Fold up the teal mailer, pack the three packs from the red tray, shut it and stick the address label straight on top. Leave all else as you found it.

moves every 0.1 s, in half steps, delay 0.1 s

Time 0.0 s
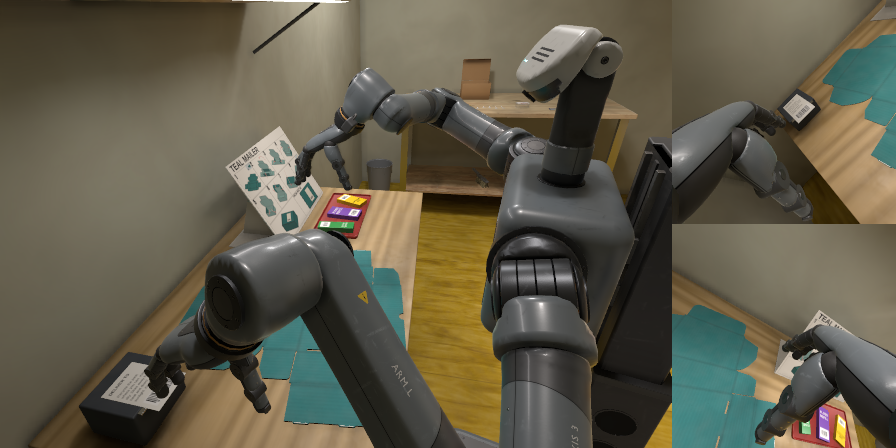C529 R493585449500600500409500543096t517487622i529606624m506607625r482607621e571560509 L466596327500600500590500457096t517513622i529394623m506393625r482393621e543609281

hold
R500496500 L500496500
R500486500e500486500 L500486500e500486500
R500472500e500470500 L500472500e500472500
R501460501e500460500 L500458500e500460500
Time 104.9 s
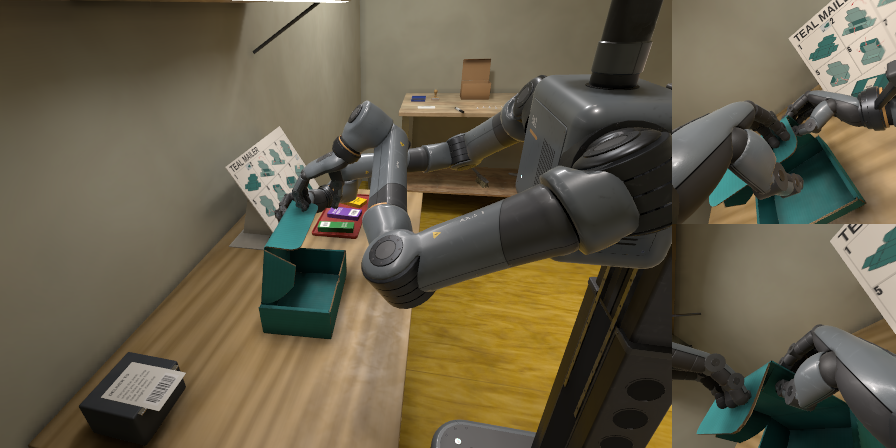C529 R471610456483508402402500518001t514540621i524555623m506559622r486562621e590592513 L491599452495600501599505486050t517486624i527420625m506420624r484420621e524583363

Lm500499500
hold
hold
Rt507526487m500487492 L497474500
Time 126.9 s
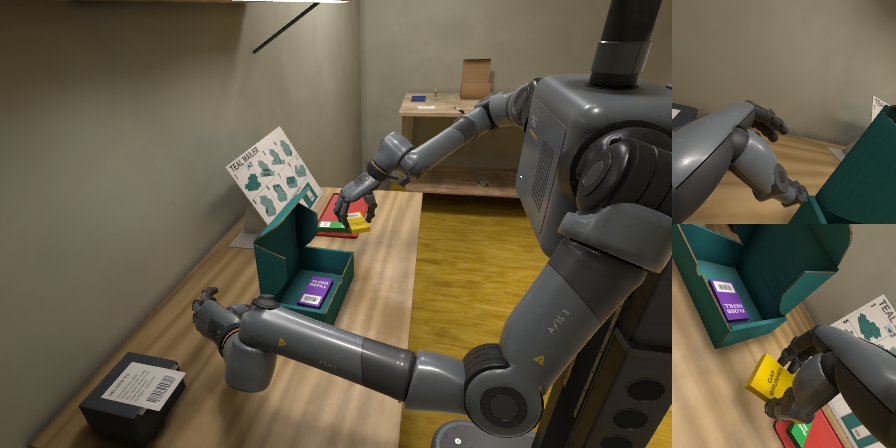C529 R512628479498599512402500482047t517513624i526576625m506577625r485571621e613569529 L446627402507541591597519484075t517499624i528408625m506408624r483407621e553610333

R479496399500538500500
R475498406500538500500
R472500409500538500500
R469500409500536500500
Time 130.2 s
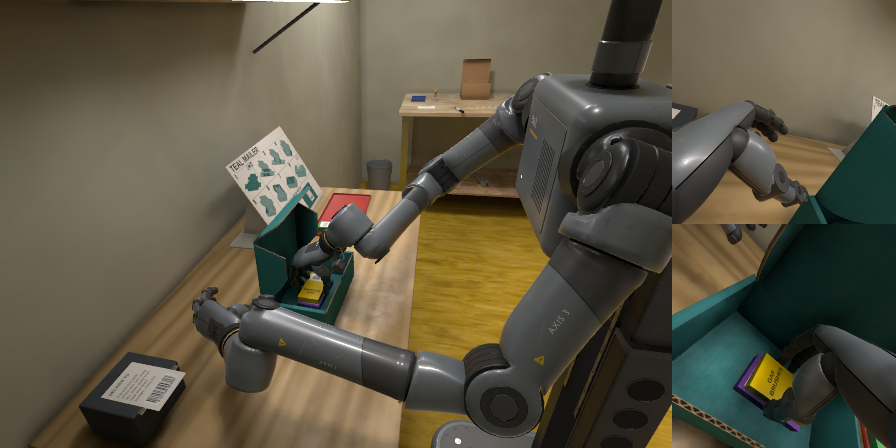C529 R483647434503599512404499528052t517510624i526579625m506579624r485570620e568599488 L446627402507541591597519484075t517499624i528408625m506408624r483407621e553610333

Rt500498500r499515501
Rr499510500
Rm500501500r500504500
Rm500501500
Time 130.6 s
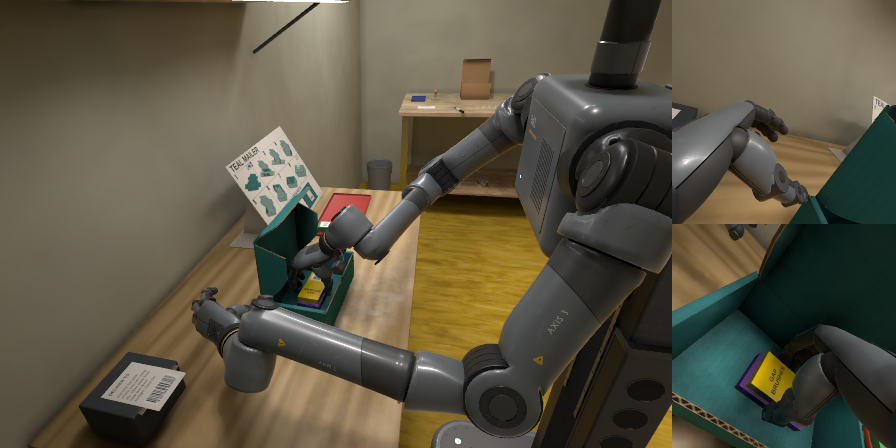C529 R483648434504599512404500528063t517506624i527586625m506585625r484585621e568600488 L445627402507541591597519484075t517499624i528408625m506408624r483407621e553610333

R503492500
R503454500
R506416500
R511408500
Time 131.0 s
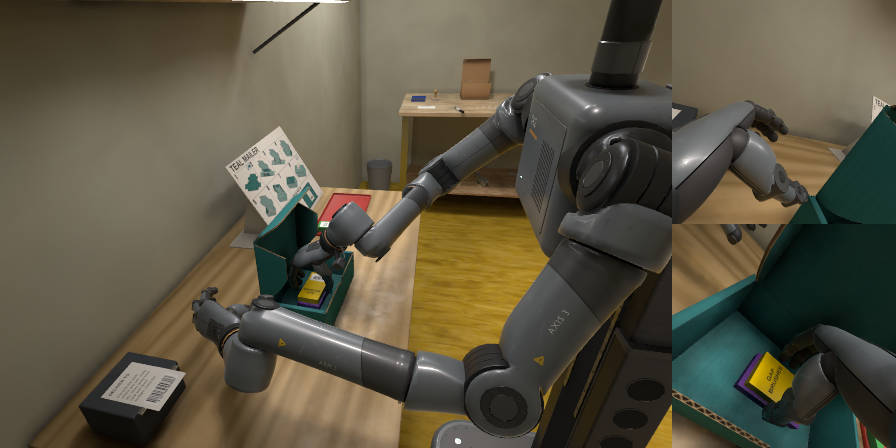C529 R483644434504599512404500528063t517507624i527586625m506586625r484587621e568599488 L446627402507541591597519484075t517499624i528408625m506408624r483407621e553610333

R521428501e494486516
R537454510
R556478522
R575492531501498499500
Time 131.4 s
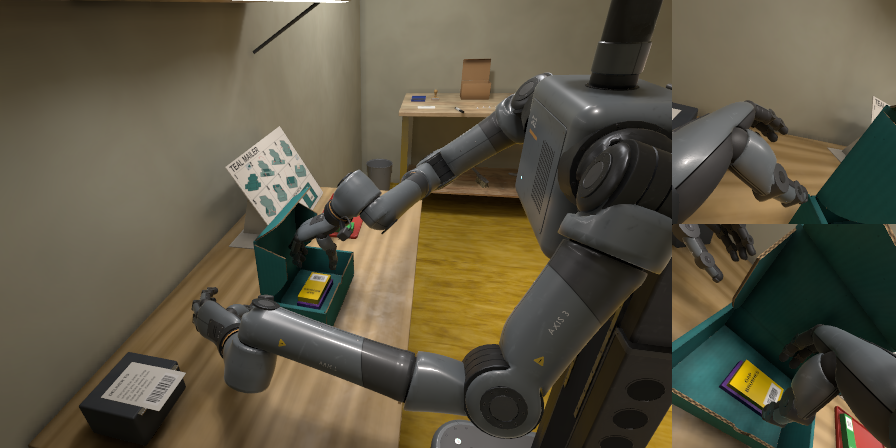C529 R488629435503599512404500528063t517507624i527586625m506586625r484587621e568597492 L446627402507540591597519484075t517499624i528408625m506408624r483407621e553610333

R584496539500494500500
R570496548499484499500
R549498553500472497500e567474572
R530500553500464497500
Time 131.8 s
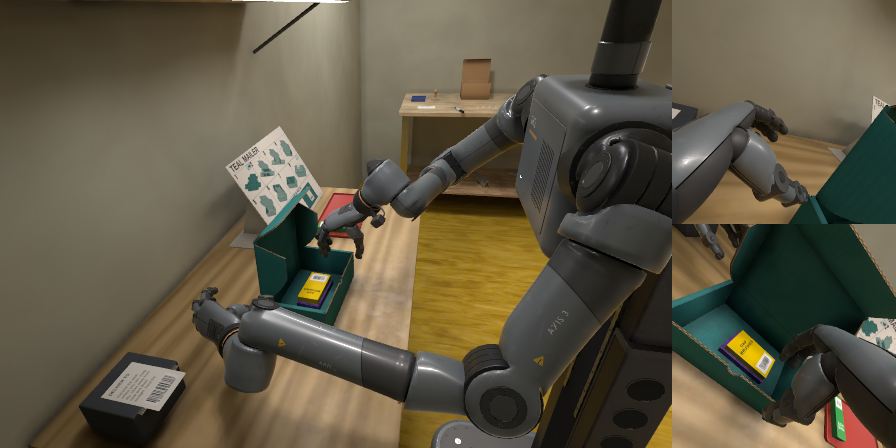C529 R504627443502599511402500522063t517507624i527586625m506586625r484587621e581598503 L446627402507541591597519484075t517499624i528408625m506408624r483407621e553610333

R521500552497462497500
R515500552497462497500
R515500552497462497500
R512500552497464497500
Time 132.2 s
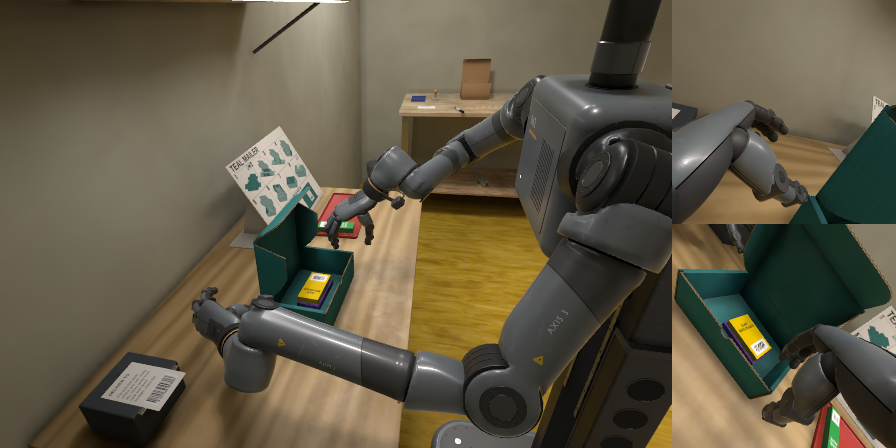C529 R508627453501599511400501498063t517507624i527586625m506586625r484587621e594589517 L446627402507541591597519484075t517499624i528408625m506408624r483407621e553610333

R509502555497464497500
R507504555497462497500
R502506557497462497500
R498506558497462497500
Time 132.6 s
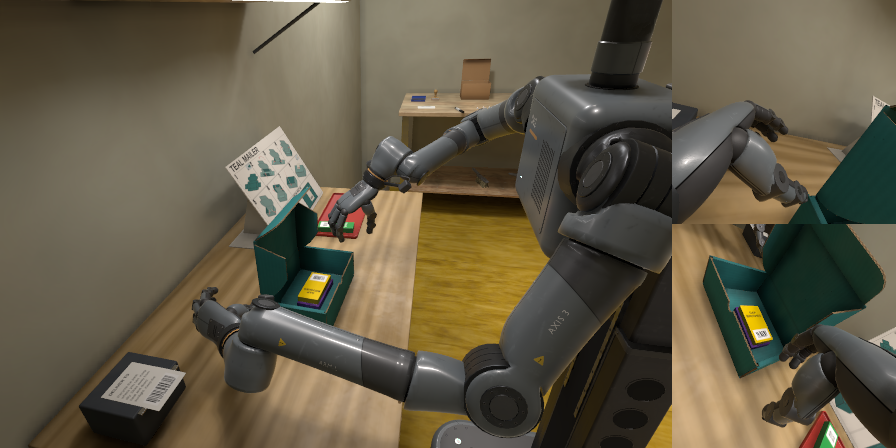C529 R511628466500600509406503467063t517507624i527586625m506586625r484587621e605576526 L446627402507541591597519484075t517499624i528408625m506408624r483407621e553610333

R494506560497462497500
R487508564499462499500
R483510566497462497500
R481512564497462497500
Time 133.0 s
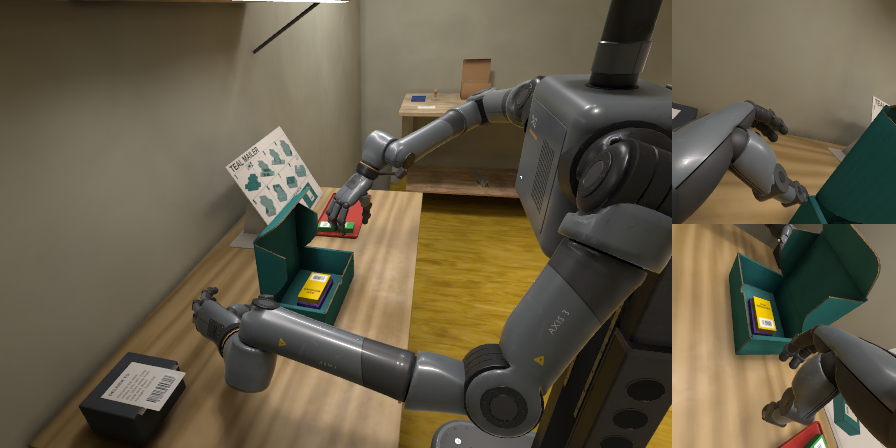C529 R510629477499600507417503445063t517507624i527586625m506586625r484587621e607564530 L446627402507541591597519484075t517499624i528408625m506408624r483407621e553610333

R481512564497462497500
R481512564497462497500
R481512564496462499500
R481512564496460499500
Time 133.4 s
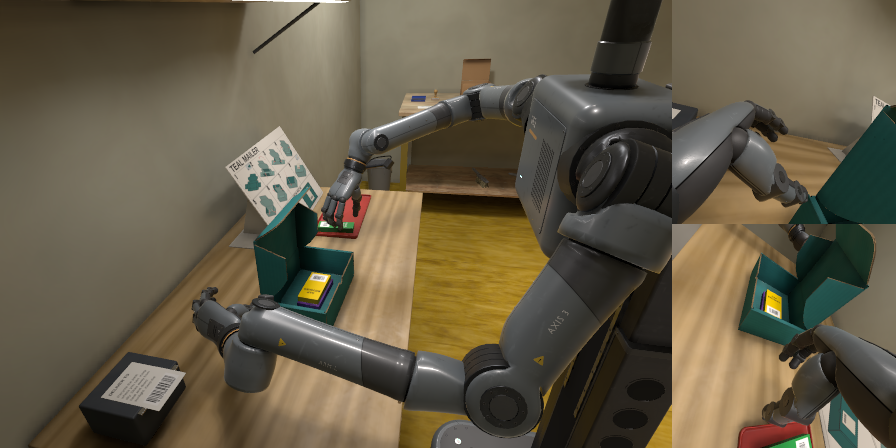C529 R505632493499600505438503422063t517507624i527586625m506586625r484587621e603562530 L446627402507541591597519484075t517499624i528408625m506408624r483407621e553610333

R481512564499460499500
R481514564499462499500
R481514564499462499500
R482512567499462499500
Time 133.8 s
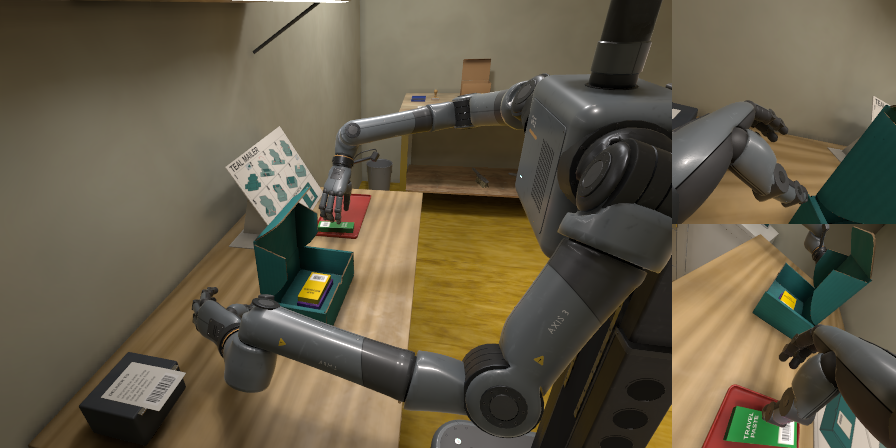C529 R501635507499600502462501407063t517507624i527586625m506586625r484587621e593568527 L446627402507541591597519484075t517499624i528408625m506408624r483407621e553610333

R483512563500464497500
R489508539500478497500
hold
hold
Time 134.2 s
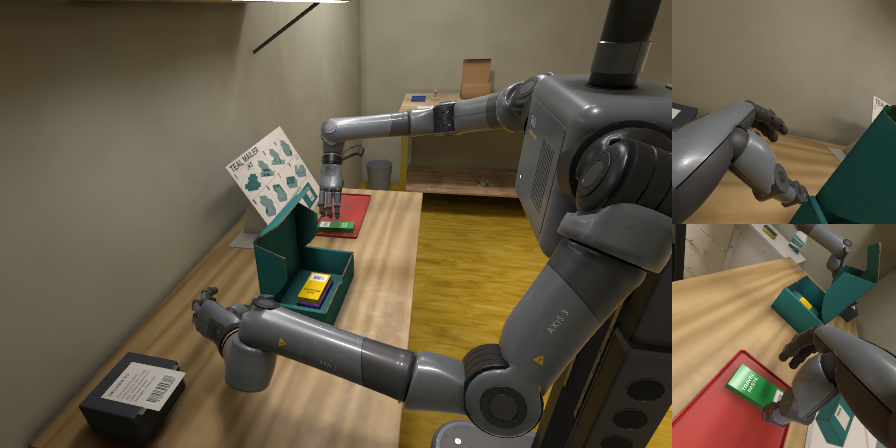C529 R497637519500600500486500401063t517507624i527586625m506586625r484587621e579570521 L445627402507541591597519484075t517499624i528408625m506408624r483407621e553610333

hold
hold
R500502500500500500500
R497518500
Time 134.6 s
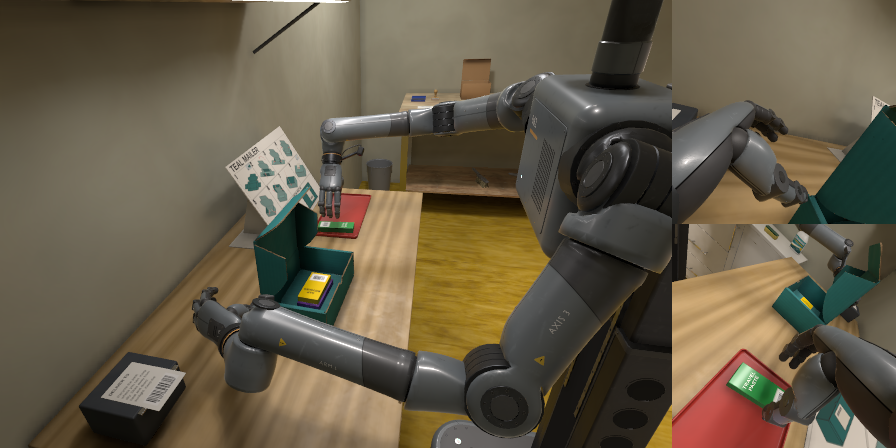C529 R497637519500600500486500401063t517507624i527586625m506586625r484587621e579570521 L446627402507541591597519484075t517499624i528408625m506408624r483407621e553610333

R496548499
R499564499t500502500i500499500m500499500r500498500
R499562499t500506500i500497500m500498500
R500544500t500501500i500499500m500499500
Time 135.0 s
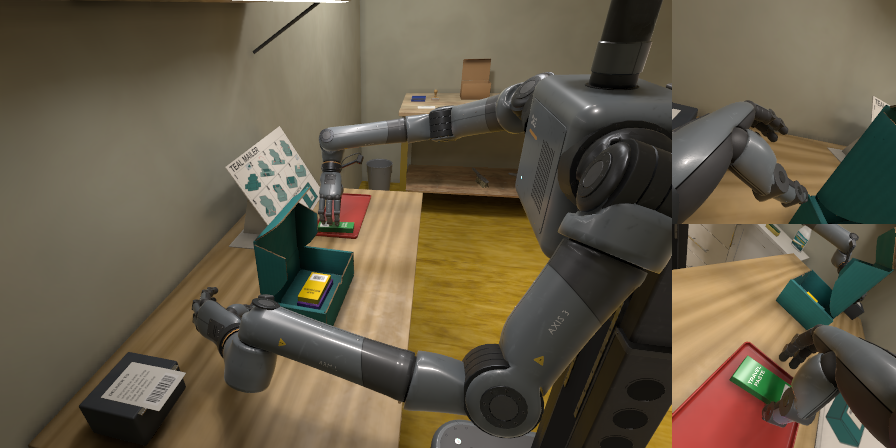C529 R497645519500600500486500401063t517507624i527586625m506586625r484587621e577574518 L446627402507541591597519484075t517499624i528408625m506408624r483407621e553610333

Rt500505500i500497500m500498500
R500502500t500498500i500501500m500500499
Rm500500499e497492503
R500500500t499504500i500495500m500495500r500495500
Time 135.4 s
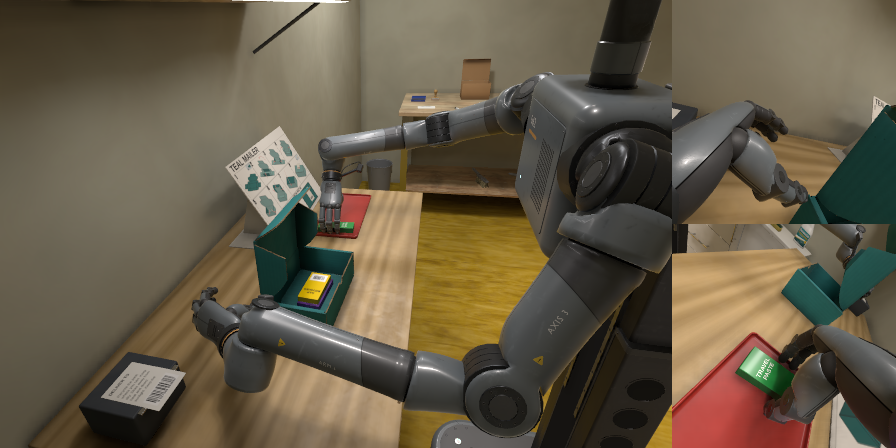C529 R497651519500600500486500401056t517511624i527584625m506584624r484585621e575576516 L446627402507541591597519484075t517499624i528408625m506408624r483407621e553610333

Rt500504500i500495500m500495501
Rt500504500i500495500r500495500
Rt500504500i500495500m500495500r500495500
Ri500495500m500495500r500495500
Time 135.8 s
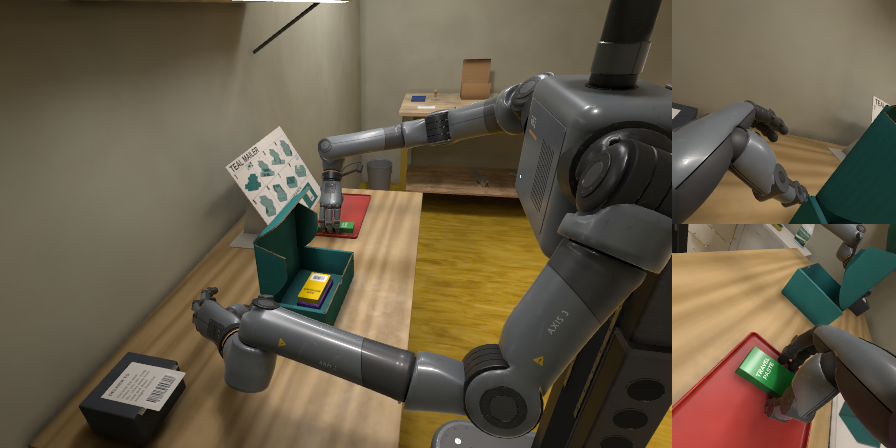C529 R496651519500600500486500401051t517513624i527580625m506580625r484581621e575575516 L446627402507541591597519484075t517499624i528408625m506408624r483407621e553610333

Rt500504500i500495500m500495500r500495500
Rt500504500i499495500m500495500r500495500
Rt500504500i499495500m500495500r500495500
Rt500504500i499495500m500495500r500495500
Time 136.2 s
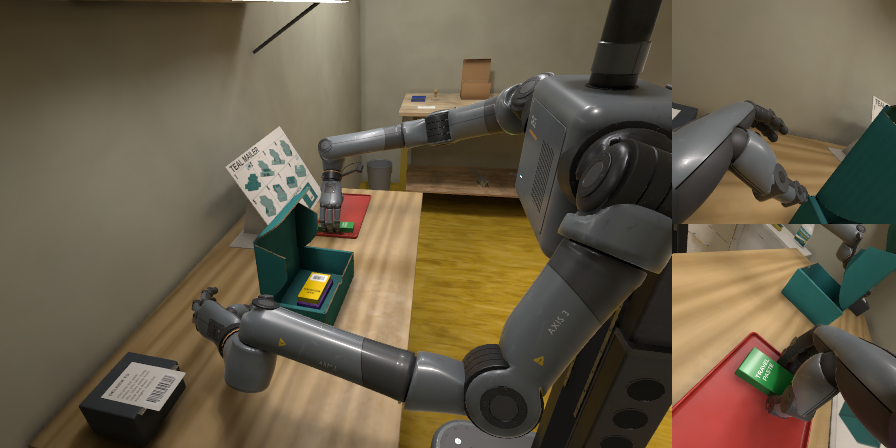C529 R497651519500600500486500401040t517517624i526574625m506574625r485574621e575575516 L446627402507541591597519484075t517499624i528408625m506408624r483407621e553610333

Rt500501500i500499500m500499500r501494500
Rt500505499i500498499
Rt500510498i500496499m500499499r500498499
Rt501513498i500494499m500497499r500498499
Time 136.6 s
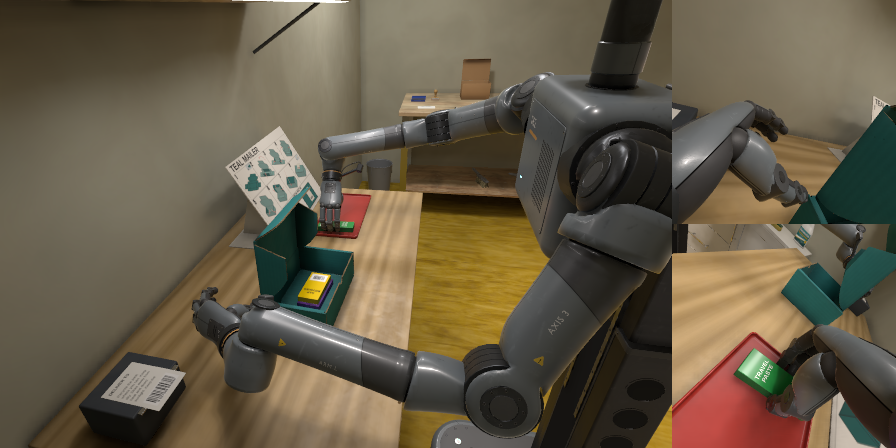C529 R497651519500600500486500401037t517517624i526571625m506572625r485569622e575575516 L446627402507541591597519484075t517499624i528408625m506408624r483407621e553610333

Rt500512498
Rt500512498i499493499m500496499r500498500
hold
R501480499
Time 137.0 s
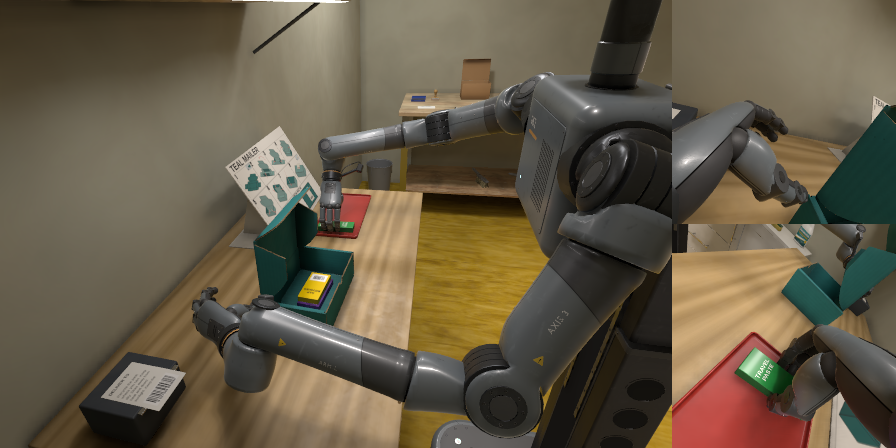C529 R497651519500600500486500401035t517519624i526571625m506571625r485570621e575575516 L446627402507541591597519484075t517499624i528408625m506408624r483407621e553610333

R501444499500502500500r500497499
R504428493500508500500
R509436478500516500500
R514456464500524500500
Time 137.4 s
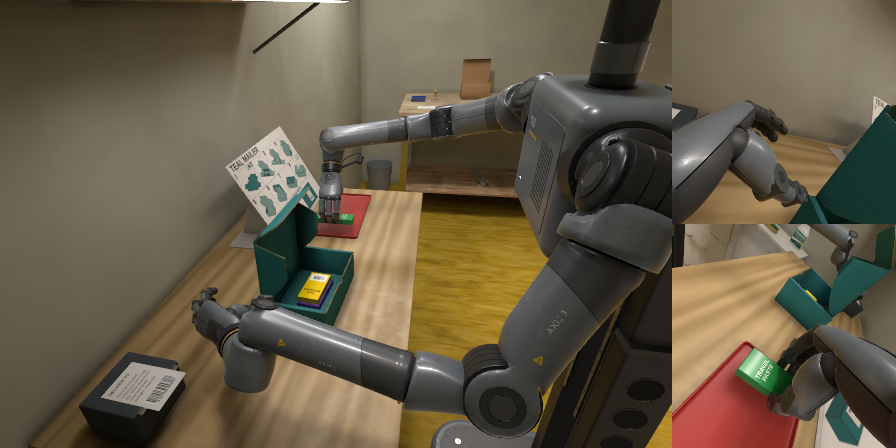C529 R497642519500600501483501401035t517519624i526571625m506571624r485570621e579572520 L445627402507541591597519484075t517499624i528408625m506408624r483407621e553610333

R517474455500532500500
R516482450499536501500
R519486447499538501500e558476523
R519488447500538500500e550470519
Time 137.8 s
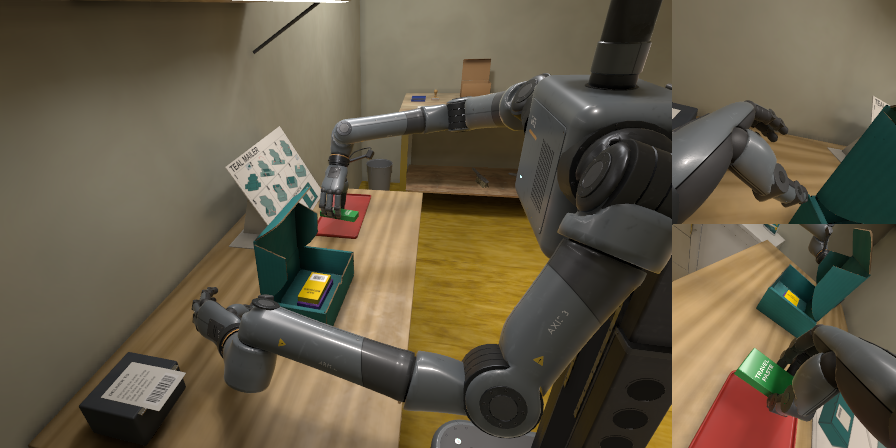C529 R500635510500600501462501408035t517519624i526571625m506571624r485570621e592568527 L446627402507541591597519484075t517499624i528408625m506408624r483407621e553610333

R519488447499536499500e543470515
R519488447497536500500
R519488447499538501500
R520490448500538500500
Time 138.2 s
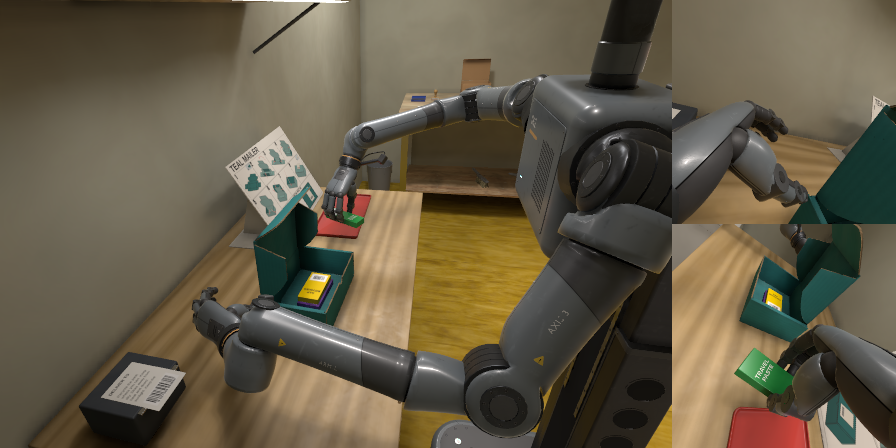C529 R504632498500600500438500422035t517519624i526571625m506571624r485570621e602562530 L446627402507541591597519484075t517499624i528408625m506408624r483407621e553610333

R519488450500538500500
R518488448500538500500
R516488447499538501500
R515490446499536501500
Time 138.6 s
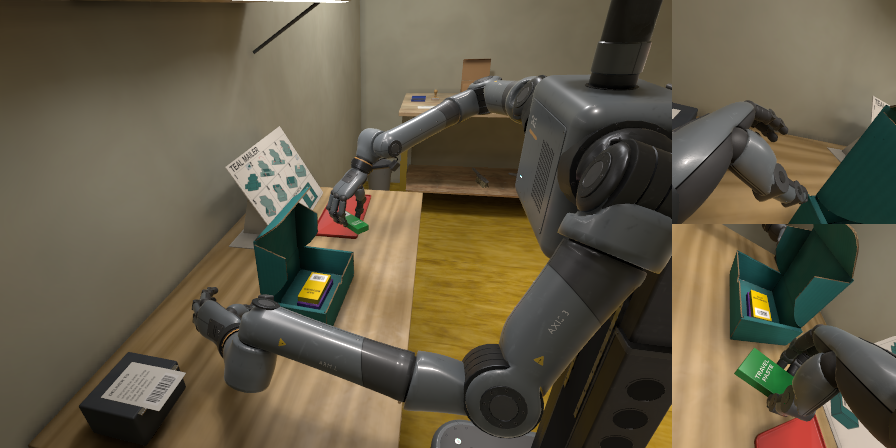C529 R508630487500600501419501442035t517519624i526571625m506571624r485570621e608557531 L446627402507541591597519484075t517499624i528408625m506408624r483407621e553610333

R510492444500538500500
R505492445500538500500
R500494443499538501500
R495496444499538501500
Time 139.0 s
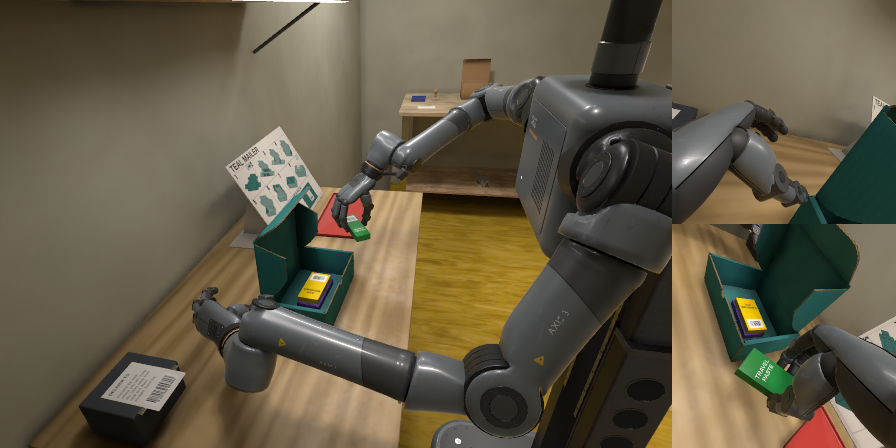C529 R511628475501600500406501466035t517519624i526571625m506571624r485570621e609564530 L446627402507541591597519484075t517499624i528408625m506408624r483407621e553610333

R489496441500538500500
R486496438500538500500
R483498438500538500500
R482500437500538500500
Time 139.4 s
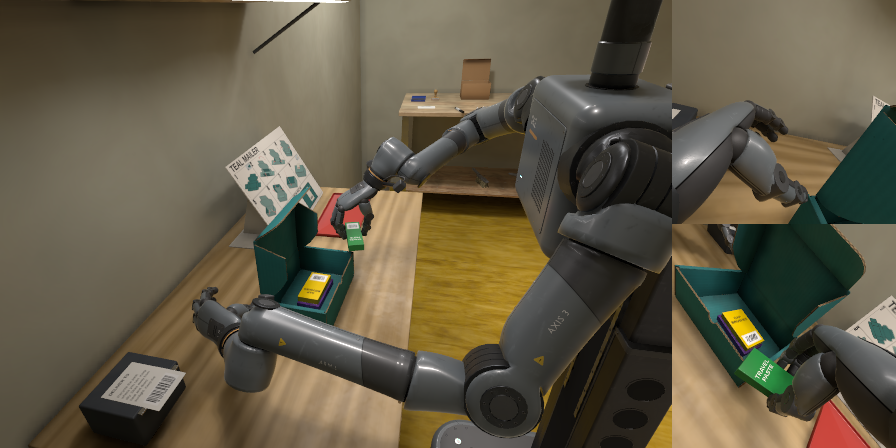C529 R509627462500600500400500494035t517519624i526571625m506571624r485570621e602579524 L446627402507541591597519484075t517499624i528408625m506408624r483407621e553610333

R480500436501536501500
R470502435501532501500
R455504434500526500500e419534434
R436506436500516500500e417518434
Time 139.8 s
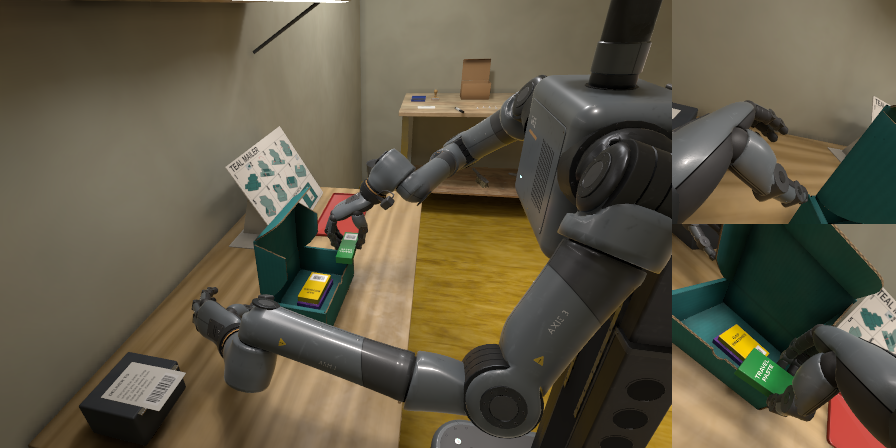C529 R505627449500600500402500520035t517519624i526571625m506571624r485570621e588592512 L446627402507541591597519484075t517499624i528408625m506408624r483407621e553610333

R421510441500506500500e421506435
R433508455
R467504477
hold
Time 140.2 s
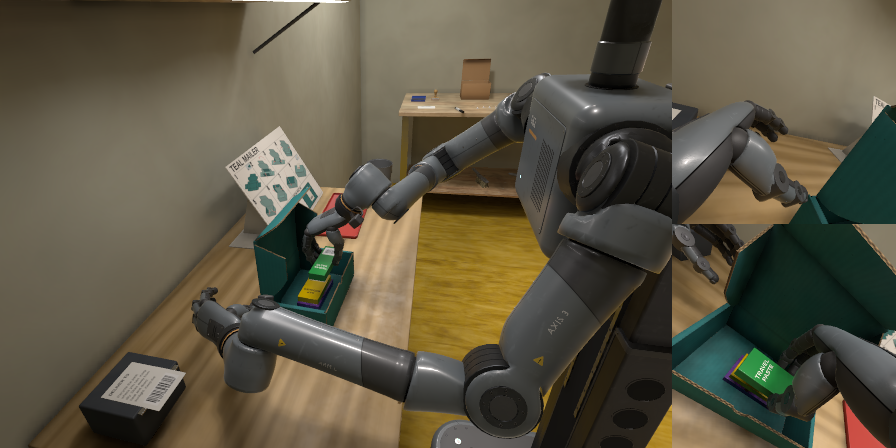C529 R490629436500600500404500527035t517519624i526571625m506571624r485570621e572595499 L445628402507541591597519484075t517499624i528408625m506408624r483407621e553610333

hold
R503498503
hold
R496504502
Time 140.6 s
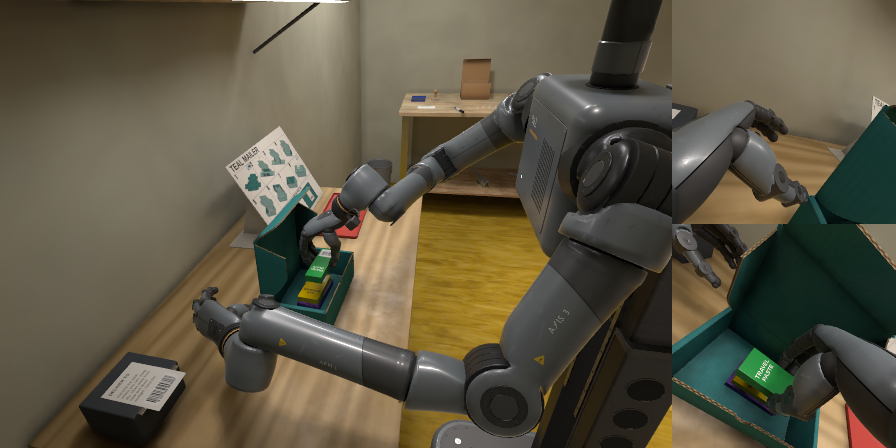C529 R490629436500600500404500527035t517519624i526571625m506571624r485570621e571595498 L446627402507541591597519484075t517499624i528408625m506408624r483407621e553610333

R483522506
R472542512
R478556512
R490558507
